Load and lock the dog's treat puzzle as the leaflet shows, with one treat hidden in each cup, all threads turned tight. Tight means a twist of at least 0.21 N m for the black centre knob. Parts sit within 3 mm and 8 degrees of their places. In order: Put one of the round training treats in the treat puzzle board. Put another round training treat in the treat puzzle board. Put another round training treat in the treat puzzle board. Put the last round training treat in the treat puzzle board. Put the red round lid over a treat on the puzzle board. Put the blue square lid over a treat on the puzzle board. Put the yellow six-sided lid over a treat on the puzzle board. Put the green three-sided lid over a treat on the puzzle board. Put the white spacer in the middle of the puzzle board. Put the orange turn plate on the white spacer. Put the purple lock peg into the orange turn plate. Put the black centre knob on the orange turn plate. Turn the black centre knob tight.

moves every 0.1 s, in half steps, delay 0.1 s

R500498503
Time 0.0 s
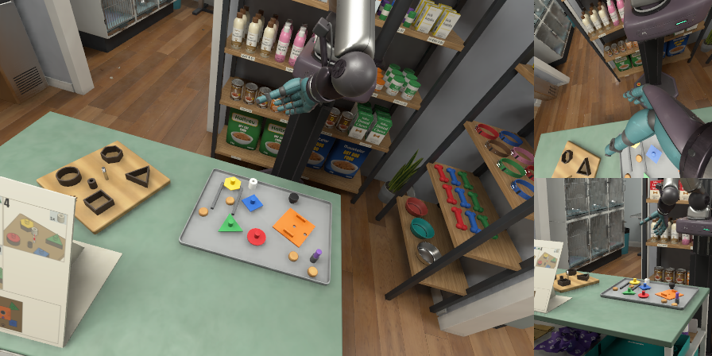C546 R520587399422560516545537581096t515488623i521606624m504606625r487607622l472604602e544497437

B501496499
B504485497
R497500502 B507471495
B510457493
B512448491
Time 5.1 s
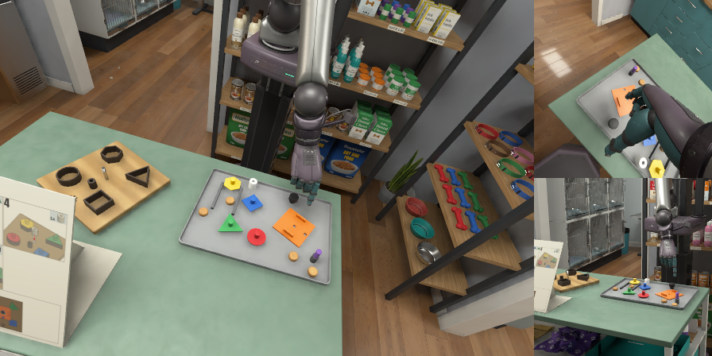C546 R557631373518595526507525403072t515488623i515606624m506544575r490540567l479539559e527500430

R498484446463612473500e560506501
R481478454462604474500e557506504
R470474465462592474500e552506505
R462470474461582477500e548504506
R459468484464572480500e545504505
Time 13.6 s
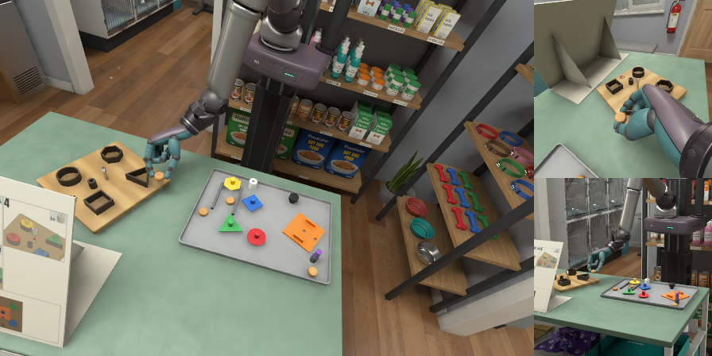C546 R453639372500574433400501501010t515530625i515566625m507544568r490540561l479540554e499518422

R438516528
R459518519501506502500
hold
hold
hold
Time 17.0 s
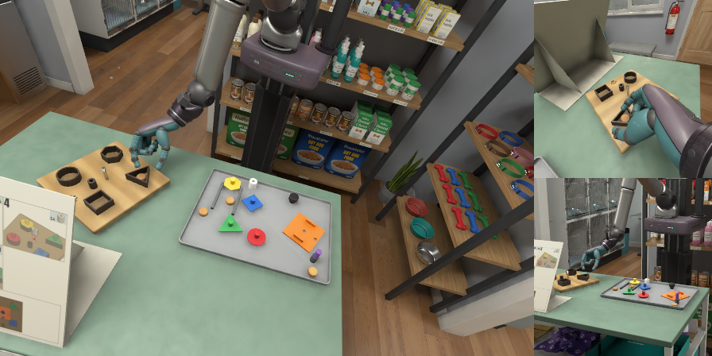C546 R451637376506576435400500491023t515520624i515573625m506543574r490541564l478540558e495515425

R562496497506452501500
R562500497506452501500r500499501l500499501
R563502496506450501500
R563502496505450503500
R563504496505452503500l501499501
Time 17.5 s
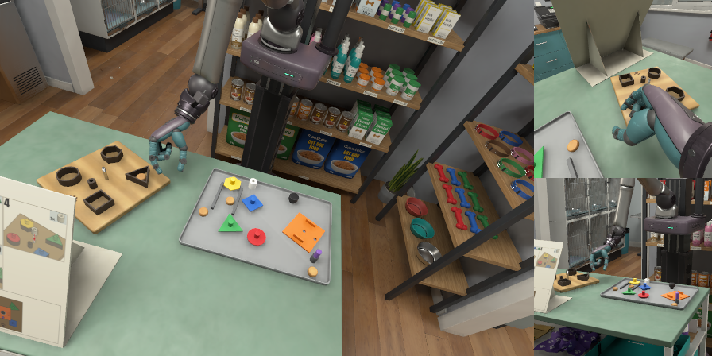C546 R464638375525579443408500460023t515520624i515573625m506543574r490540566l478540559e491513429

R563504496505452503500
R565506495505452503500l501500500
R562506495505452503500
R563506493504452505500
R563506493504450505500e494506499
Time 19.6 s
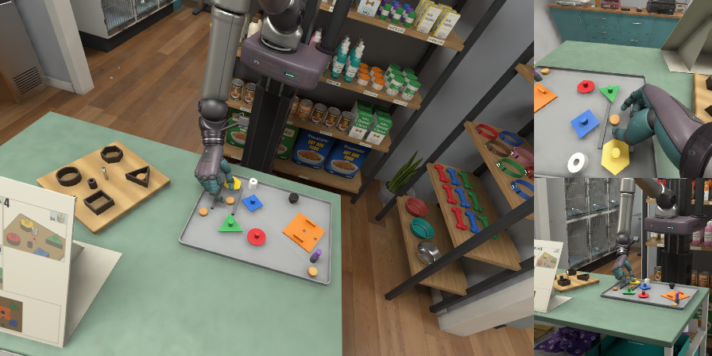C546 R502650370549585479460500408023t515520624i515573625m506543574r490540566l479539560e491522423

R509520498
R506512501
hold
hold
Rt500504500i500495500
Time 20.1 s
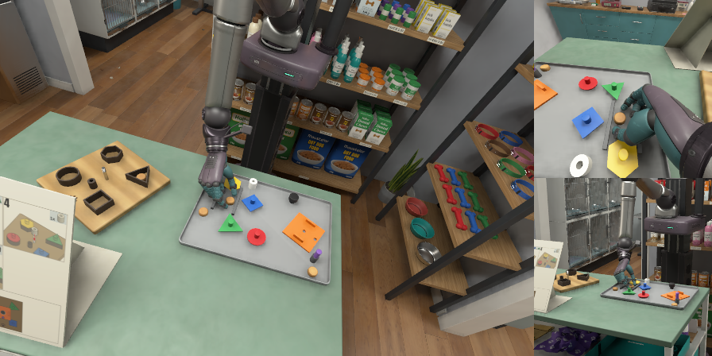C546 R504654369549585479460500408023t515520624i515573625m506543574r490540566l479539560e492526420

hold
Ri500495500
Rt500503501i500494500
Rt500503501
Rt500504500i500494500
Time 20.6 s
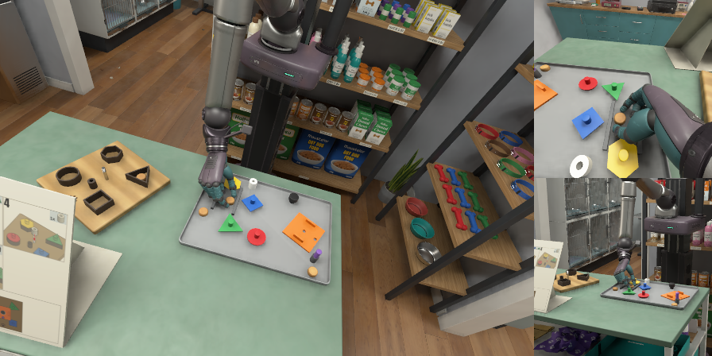C546 R504654369549585479460500408016t516524625i515567626m506543574r490540566l479539560e492526420

Rt499506500i500494500
Ri500496500
Rt499505499i500495499
Rt500507497i501493497m500500497r500500497l500500498
hold
R500490503t500510498i501491498m500500497r500500497l501500497
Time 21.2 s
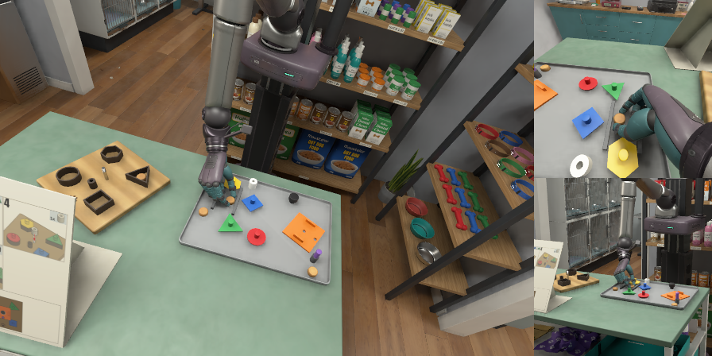C546 R505654369549585479460500408012t516527625i515563626m506543573r490540565l479539559e492526420

R498476504m500500497r500500497
R489458506498506501500t500509499i501492499m500500497r500500497l500500498
R476448509498512501500t500507499i501493498m500500497r500501498l500501498
R452444517500522500500e507450528
R430448524500530500500e500452533
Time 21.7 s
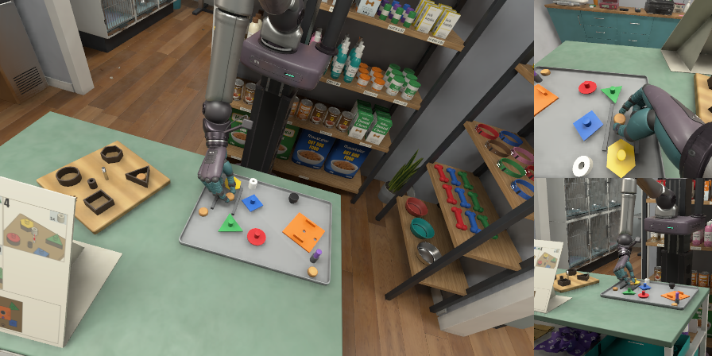C546 R502648370548585477456500410011t515527625i515562626m506544568r490540560l479540555e493518424

R405456531500536500500e489460534
R388466535500538500500
R374476538500538500500
R370484538500538500500
R368490540500538500500
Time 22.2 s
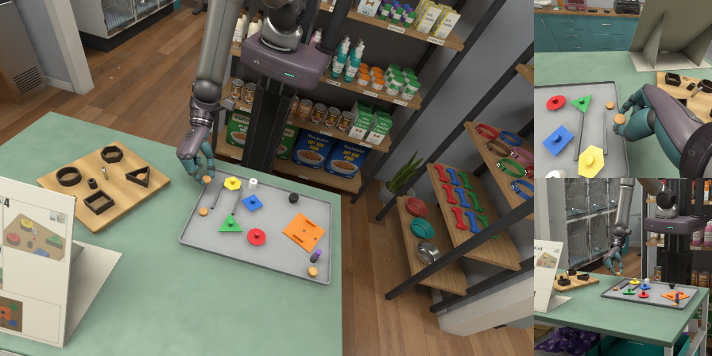C546 R483640375541585466437500422011t515527625i515562626m506544567r490541560l479540555e490513430

R370492541500538500500
R371494540500538500500e469504522
R371496540500538500500
R370496538498538501500
R370496538500540503500
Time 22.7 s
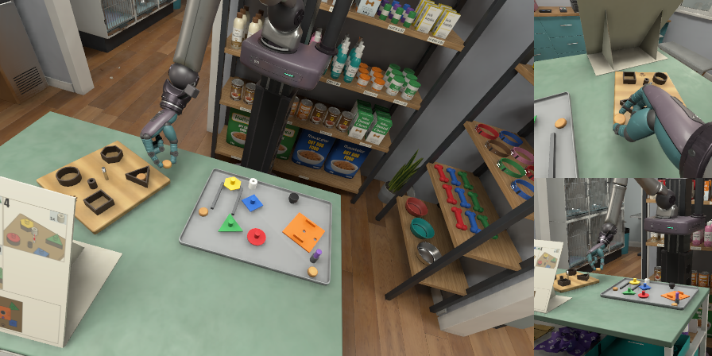C546 R455639383531585456418500443011t515527625i515562626m506544567r490541560l479540555e481512436

R373496539501540502500
R379498537501538502500
R392502534500538500500
R405508528500534500500t502508499i501494499m500500501
R429514520500526500500
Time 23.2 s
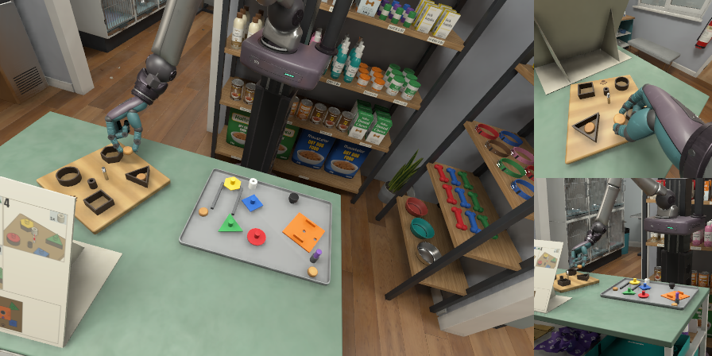C546 R426639391516585449404500470011t515527625i515562626m506544567r490541560l479540555e474516440

R448518515500516500500
R473514511
R488506507500504503500
hold
R501500502
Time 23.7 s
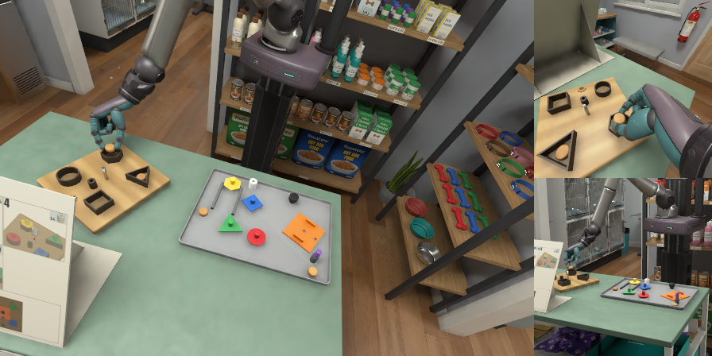C546 R417641393511585448402500480011t516528625i515563626m506543568r490541560l479540555e471519440

hold
hold
R501502502
R503506500500500497500
R503510500
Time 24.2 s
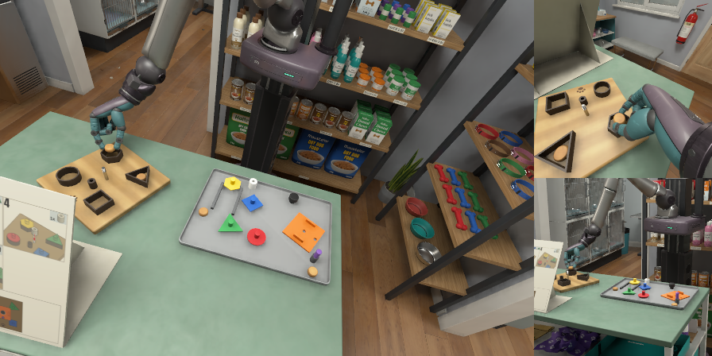C546 R417642393510585448402499480011t516528625i515563626m506543568r490541560l479540555e472519439

R501512502e499510493
R502510503
R502508503
Rt500507498
R501502502
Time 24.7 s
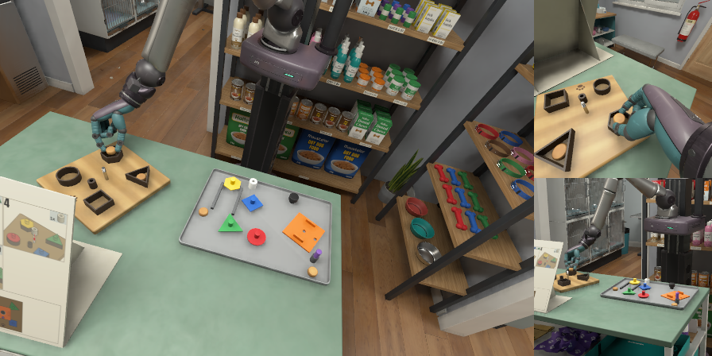C546 R417644393511585448402500480011t516528625i515563626m506543568r490541560l479540555e472521438

hold
hold
hold
R501498502t500503499i501496499
Rt501500500i500499500
R501496502t500498500i500502500
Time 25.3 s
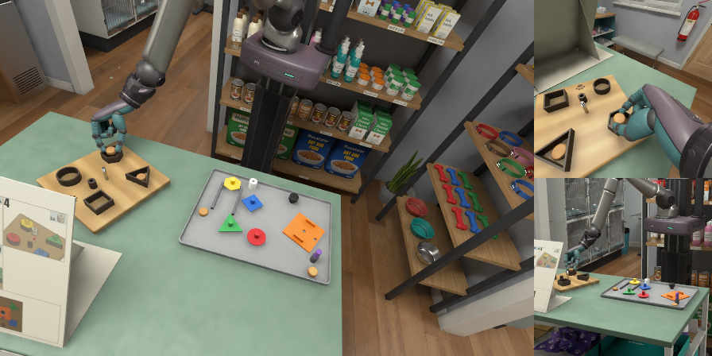C546 R417644393511585448402500480011t516528625i516563626m506543568r490541560l479540555e471522438

R501492502t500496500i499504500
R503480500t499490500i499512499m500500502r500500501l500500501
R509466498500498500500t499489500i499512499r500500502l500500502
R529458485500490500500t499496500i500507499m500499503r500500504
R550460473500480500500t499501500i500500499m500499503r500500504l500500502
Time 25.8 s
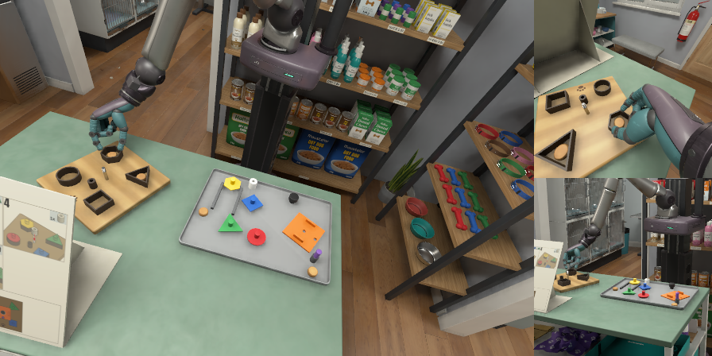C546 R418641393511585448402500480027t515518625i515575626m506543570r490540562l479540556e473518440

R572474462500466500500t500503500i500497500m500500503r500500502
R579486455500458500500m500501502r500500502l500500502
R584494452500452500500
R587500452500450500500e491502507
R587504452500448500500m500500501l500499501e490506503
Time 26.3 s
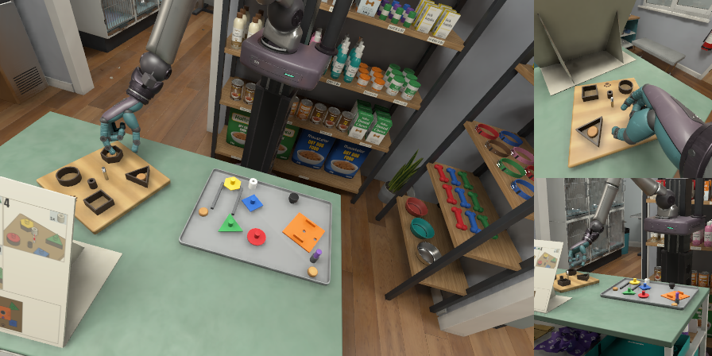C546 R431637385522585452409501458023t515520625i515573625m506543573r490540566l478540558e474514442

R587506452499450498500e489512499
R586506451499450498500e490514497
R586506451497450500500
R586506451498450501500
R586506451500450500500
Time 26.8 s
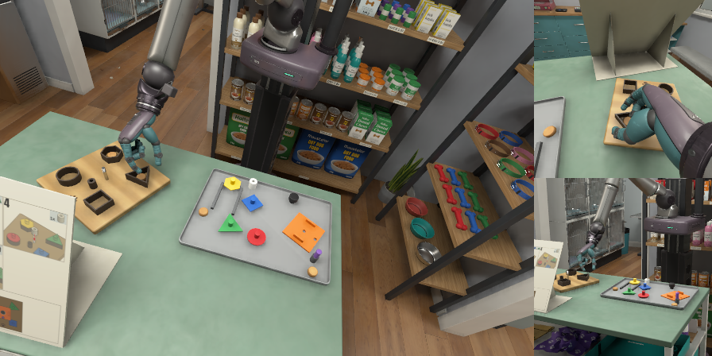C546 R450638375538585464431500428023t515520625i515573625m506543574r490540566l478539559e472516442

R587508449500450500500
R587510449499450498500
R585512453499450498500
R579516455500454500500
R564520465500466500500
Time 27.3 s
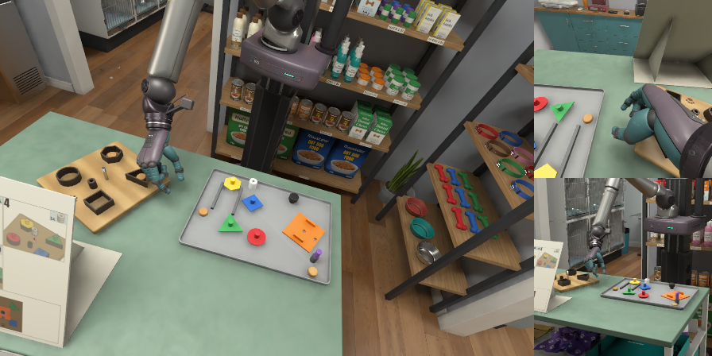C546 R471641364550585481464500407023t515520625i515573625m506543574r490540566l478539559e474522435

R547524476500478500500
R527518489
hold
hold
hold
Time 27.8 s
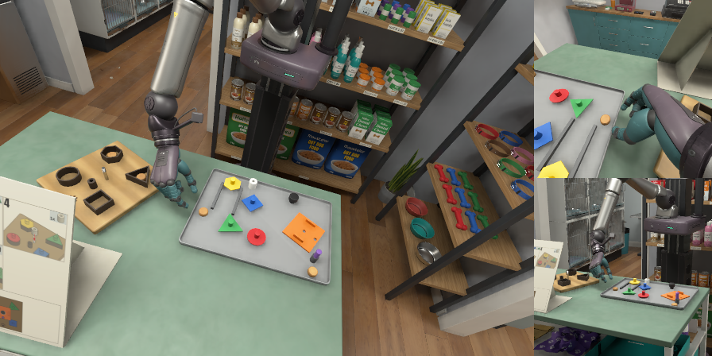C546 R478644359552585488477500403023t515520625i515573625m506543574r490540566l478539559e476526431

R515510496
R528520493
R539530492
R539534492
R535532493
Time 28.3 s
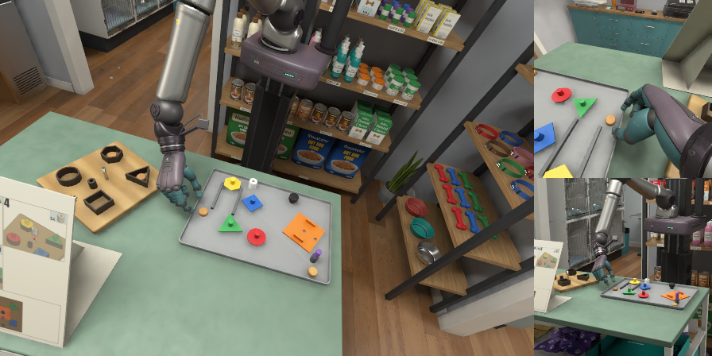C546 R483648358552585488477500403023t515520625i515573625m506543574r490540566l478539559e476528430

R526530495
R519526498
R510520500
R506512501
hold
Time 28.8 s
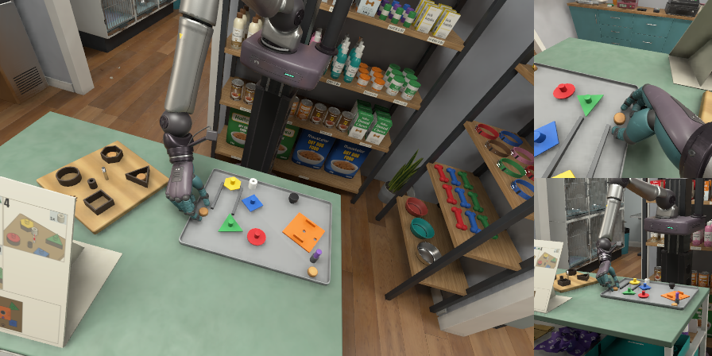C546 R487654357552585488477500403023t516520625i515573625m506543574r490540566l478539559e476533427

R501502502498500501500
Rt499501499
hold
hold
Rt499505500i500495500
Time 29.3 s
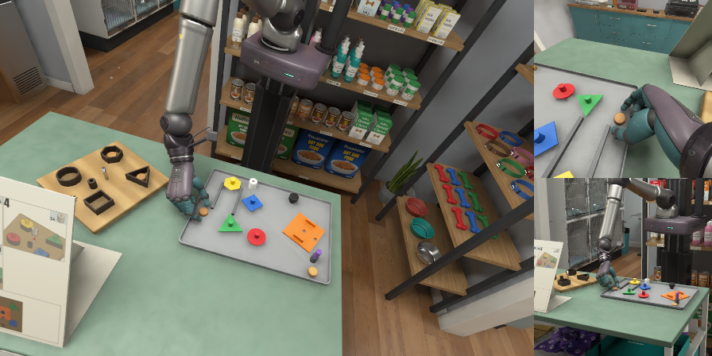C546 R487654357552585487477500403023t516520624i515573625m506543574r490540566l478539559e476533427

Rt499504500
Rt499504500i500495500
Rt499504500i500494500
hold
Rt499504500i500494500
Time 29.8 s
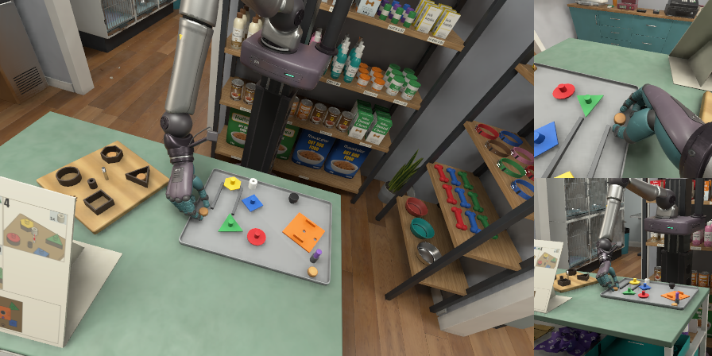C546 R487654357552585487477499403015t516525624i515567626m506543574r490540566l478539559e476533427

Rt499504500i500494500
Rt499504500i500493500
Ri500495498
Rt500506498i501492497m500500497r500500497l501500498
R501496504
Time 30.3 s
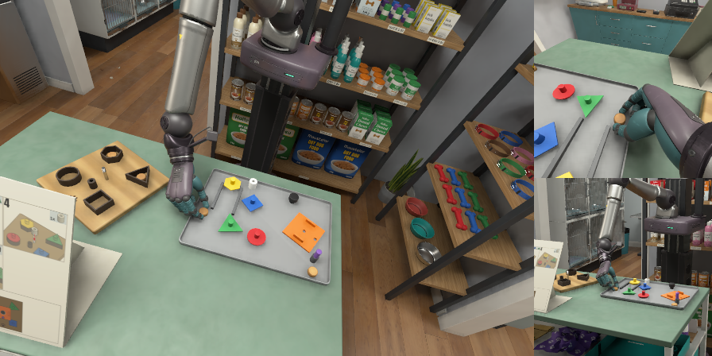C546 R487654357552585487477499403011t516527625i515563626m506543574r490540566l478539559e476533427

R501486504t499508498i501491498m500500497r500500497l501500497
R495468504500504500500m500500497r500500497
R484452505500508500500t500506499i501494499m500500497l500500498
R466444509500518500500t501506499i501495499m500500497r499501498l500501498
R441442513500526500500t501507499
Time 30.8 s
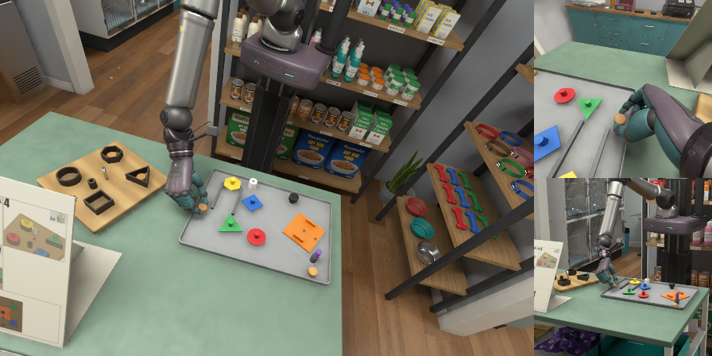C546 R486649357551585486474500403011t515527624i515562626m506544569r491540561l479539555e477529428

R417448517500534500500
R395456519500536500500
R380466518500538500500
R372474519500538500500
R368480520500538500500
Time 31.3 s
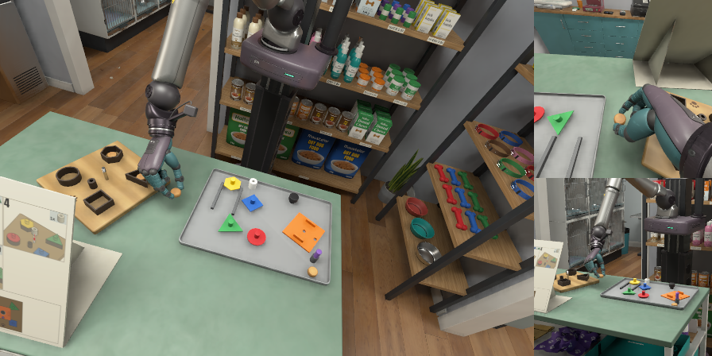C546 R466639360546585474451500413011t515527625i516563626m506544568r490541560l479540554e475521436

R368484522500538500500
R368486522500538500500
R368490522500538500500
R366490521500538500500
R368492520500538500500
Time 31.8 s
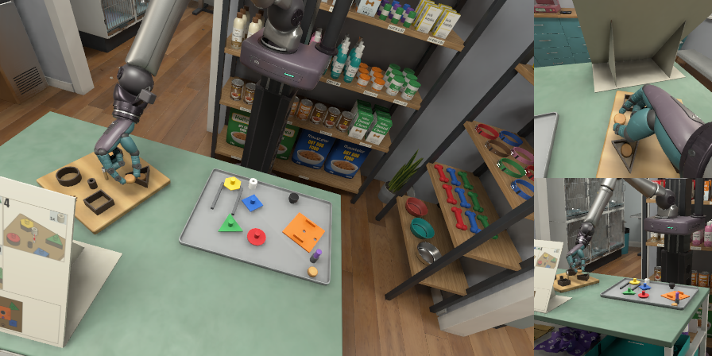C546 R438637363538585462429500430011t515527625i516563626m506544568r490541560l479540554e469521441

R368494520498538501500
R372498519500540503500t502507499
R382504519501538502500
R398512516500538500500
R421520513500530500500
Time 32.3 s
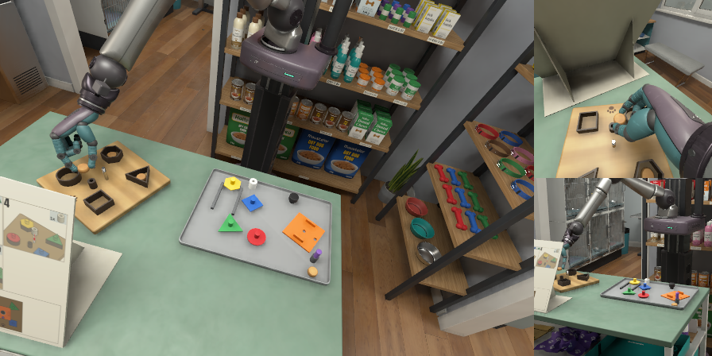C546 R408637367525585453411500454011t516527625i516563626m506544568r490541560l479540554e463528443

R445528510498522501500
R469528506500512503500
R487518503
hold
hold
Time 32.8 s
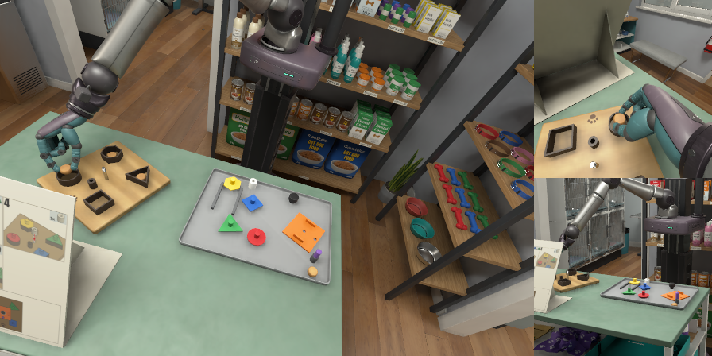C546 R400642368519585451407500463011t516527625i516563626m506544568r490541560l479540554e461533443

hold
R501504502
R501510502502500499500
R501514502
R501514502
hold
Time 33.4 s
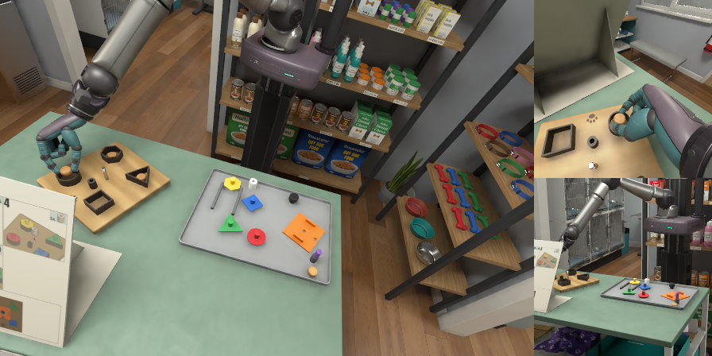C546 R400643368520585451407500463011t516527625i516563626m506544568r490541560l479540554e461535442

hold
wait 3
Rt500503499i500497499
Rt501500500i500499500
R501496502t500498500i500502500
R501492502t500496500i500504500
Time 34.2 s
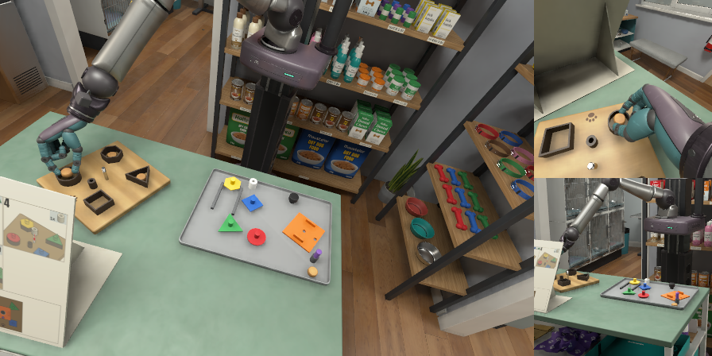C546 R400644368520585451407500463012t516527625i515563626m506544568r490541560l479540554e460536442

R504480502t500491499i500512499m500500502r500500501l500500501
R510466500t499491499i500512499m500499503r500499503l500499502
R532456492501492502500t499497500i500506500m500500505r500499504l500498503
R558458483504482502500t499501500i499500500l501499503
R583468473505468503500t499503500m500501503r500500502
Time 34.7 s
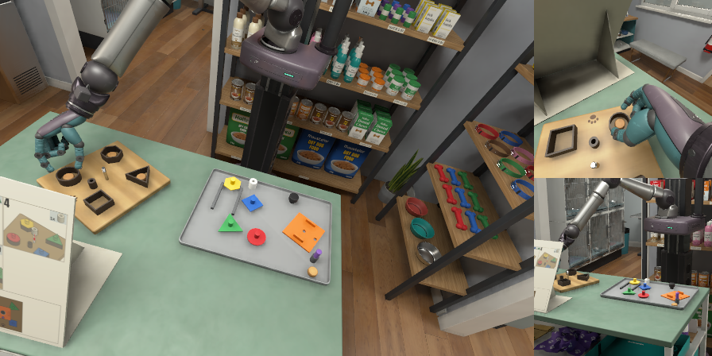C546 R403639367520585452408500461026t516518624i515575625m506543572r490540564l478539557e462530443

R599480468508460504500i500498500r500500502l500500502
R608490466509456505500
R612496465509454505500l500500501
R612500465508454507500
R614500464508454507500
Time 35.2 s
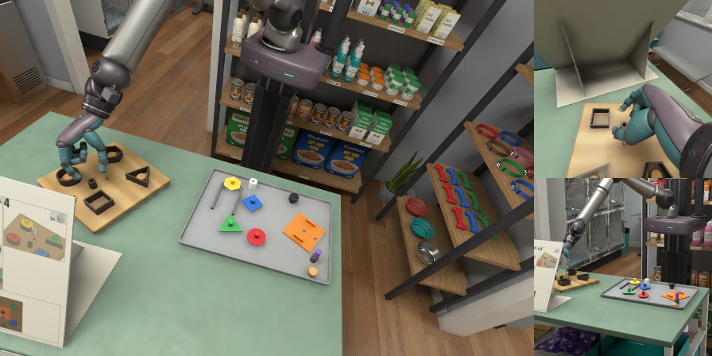C546 R424636361529589465423500436023t515520624i515573626m506544574r490540566l478539560e469524439

R614502464506454508500
R614502464506454508500
R612502465506454508500e537496469
R614500464506452511500e539496469
R614500464506452511500e541498468
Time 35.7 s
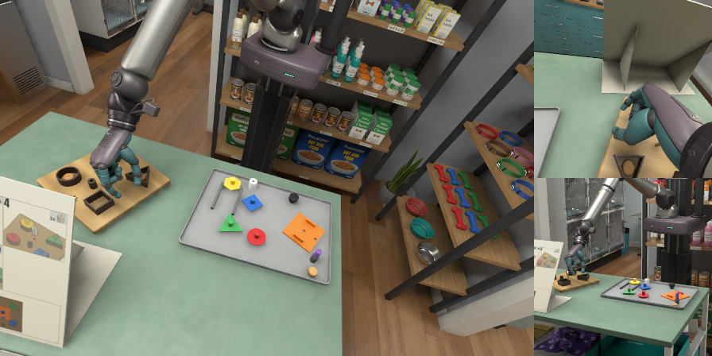C546 R448637353533592480448500414023t515520624i515573626m506544574r490540566l478539560e477522433

R614500464505454509500
R615502465503454510500
R614502467503454510500
R615502465501454512500
R614502464501454512500
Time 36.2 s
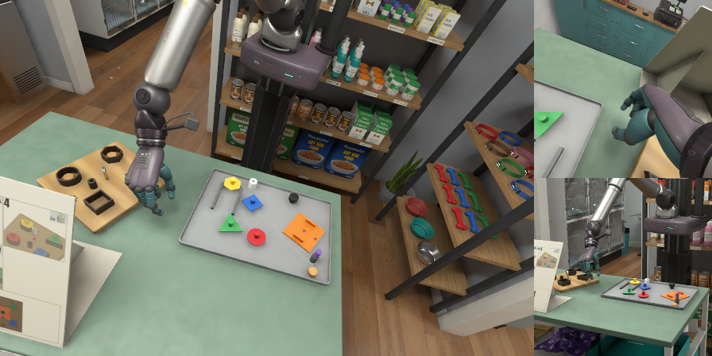C546 R469637346531595493477500403023t515520624i515573626m506544574r490540566l478539560e484522427

R615502465500454510500e550510466
R614502467500454510500e548512467
R614502467499454511500
R614502467499454511500
R615502468497454510500
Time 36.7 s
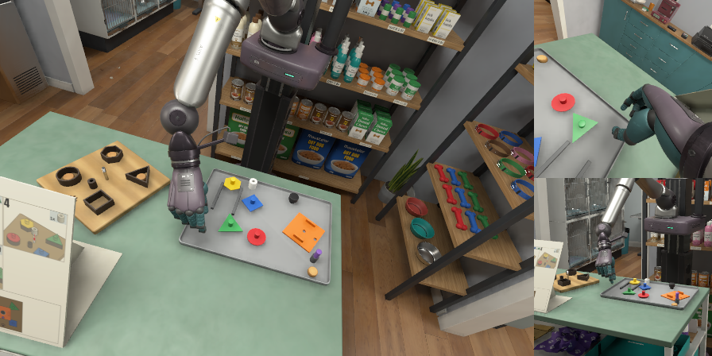C546 R496638338523597504514500401023t515520624i515573626m506544574r490540566l478539560e498524419

R615502468497454510500
R615502468495454509500e555524472
R615500468495454509500e554526475
R613502470495454509500e554530475
R613500470495454509500
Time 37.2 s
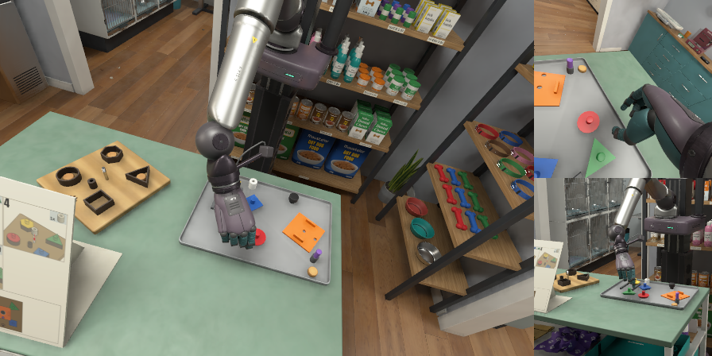C546 R517639332514599507543500410023t515520624i515573626m506544574r490540566l478539560e508527414

R613502470492454509500
R613502470491454507500
R613504470491454507500
R612504471492454506500
R604508474492456506500e548562483
